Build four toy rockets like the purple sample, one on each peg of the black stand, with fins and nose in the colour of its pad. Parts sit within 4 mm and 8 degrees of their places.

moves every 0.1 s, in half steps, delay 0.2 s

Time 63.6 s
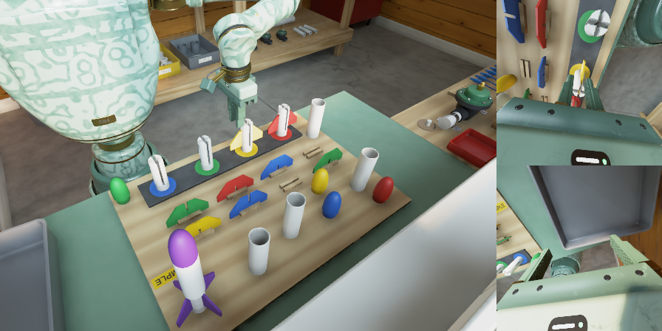C545 R383594312500600499410500457110e314539333 L495619401500600500444500583021e530557463

L506538384
L506540381
L505536387
L504532400497498499500
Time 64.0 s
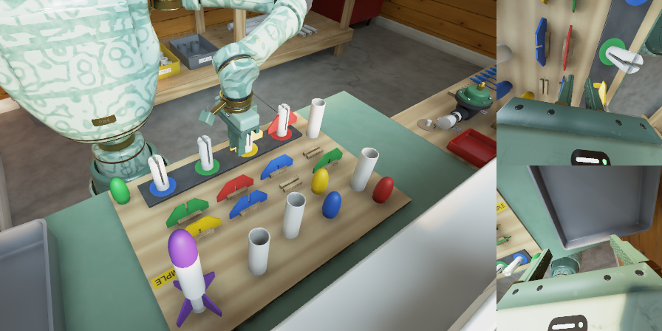C545 R383594311500600499410500457110e314539333 L496626378500600501444499583021e528560439

L502524422
L502518448
L501508473
L502502492
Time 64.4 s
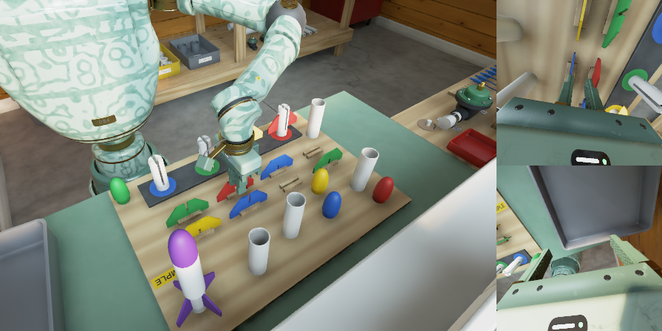C545 R383594311500600499410500457110e314539333 L496632358499600501444499583021e522565424

hold
hold
L500526500
L500550500500502500500
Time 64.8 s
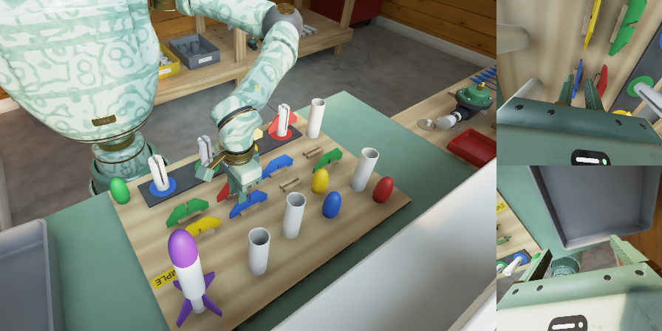C545 R383594311500600499410500457110e314539333 L497633356500600500444500583021e521565423

L500554500
L498544501
L499524503
hold
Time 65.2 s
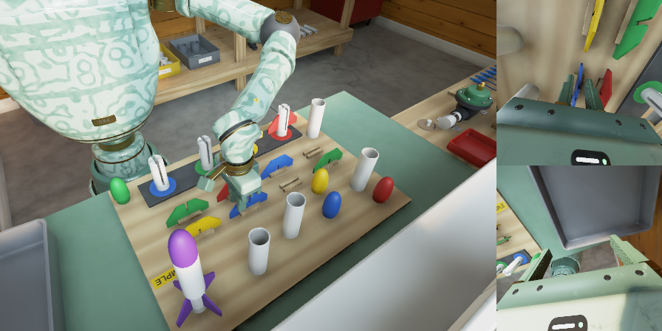C545 R383594311500600499410500457110e314539333 L497643356500600500444500583021e520571422

hold
hold
L500500500500500500479
hold
hold
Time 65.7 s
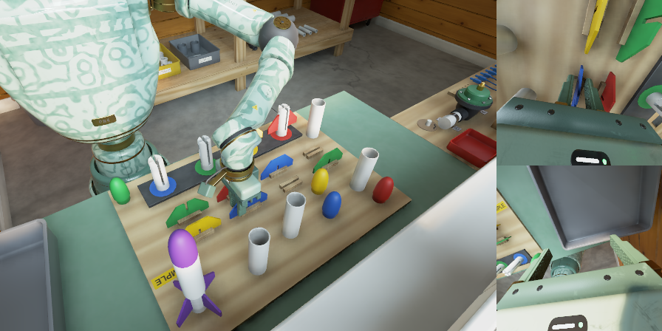C545 R383594311500600499410500457110e314539333 L497645356500600500444500583021e520571422

hold
L498492501
L498482501
L500474500
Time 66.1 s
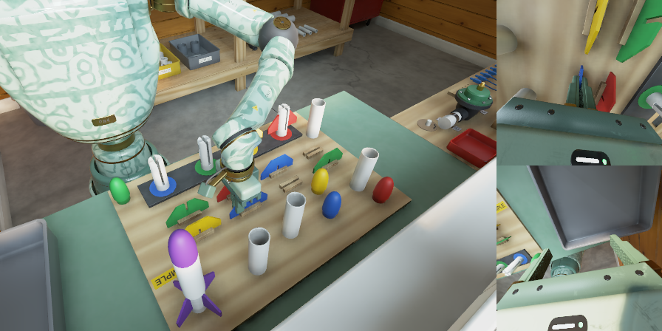C545 R383594311500600499410500457110e314539333 L497644356500600500444500583003e520571422

L500470500
L500476500
L501488502
hold
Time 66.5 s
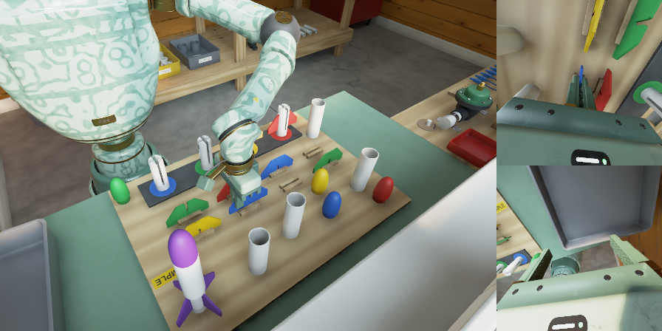C545 R383594311500600499410500457110e314539333 L497639356500600500444500583003e520568423

hold
hold
L498480501
L497460499
L496444500
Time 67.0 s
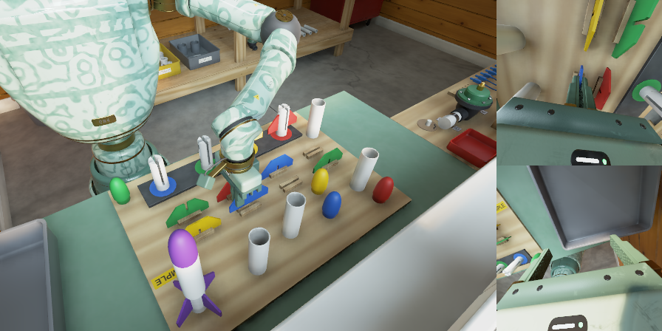C545 R383594311500600499410500457110e314539333 L497638356500600500444500583003e521567423

L489438502
L472446509
L452458514
L428462518
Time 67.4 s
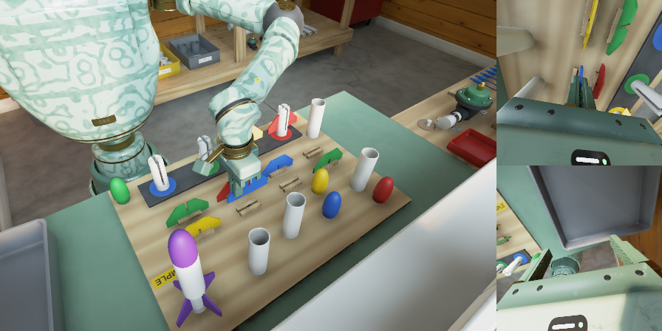C545 R383594311500600499410500457110e314539333 L495626356500600499444501583003e522561423

L408462524
L398464526
L393466529
L390466529
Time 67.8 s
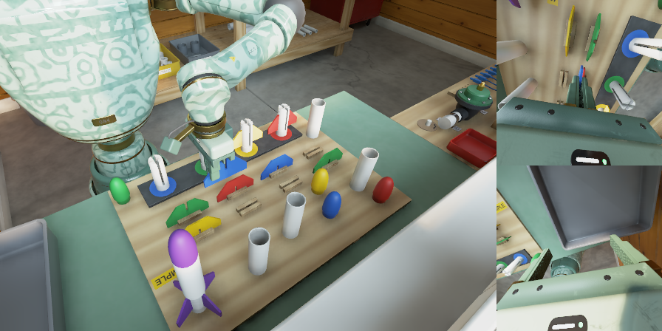C545 R383594311500600499410500457110e314539333 L478618361500600499444501583003e520556419

L391468527
L399476525
L413484523
L433490517
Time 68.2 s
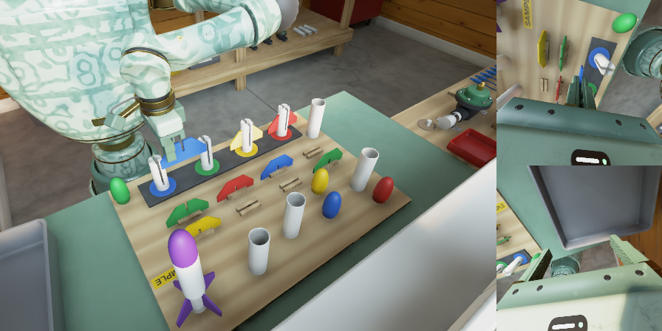C545 R383594311500600499410500457110e314539333 L455611367501600499444501583003e513549408

L451496513
L474500507
hold
hold
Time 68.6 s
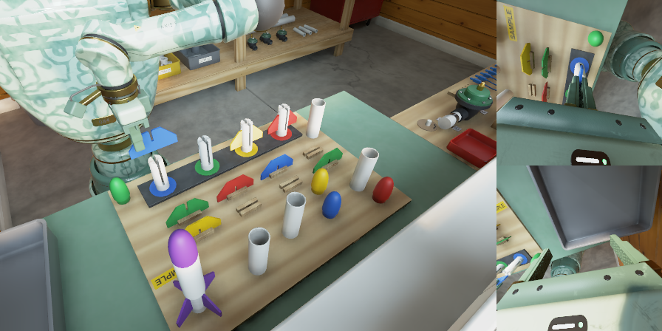C545 R383594311500600499410500457110e314539333 L442609371500600500444500583003e507546401

L501498502
L501502502
L498520501
L499538503
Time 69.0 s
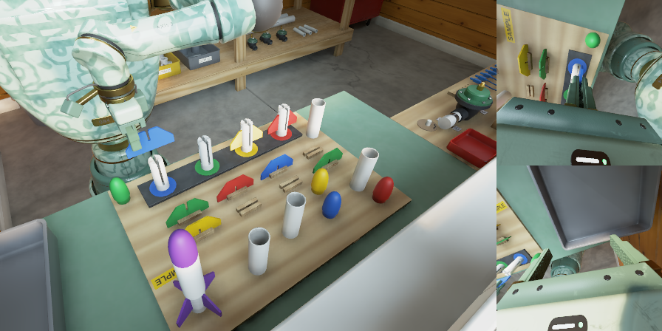C545 R383594311500600499410500457110e314539333 L441609371500600500444500583003e507547402

L501538502
L500528500
L498520501
L499516503
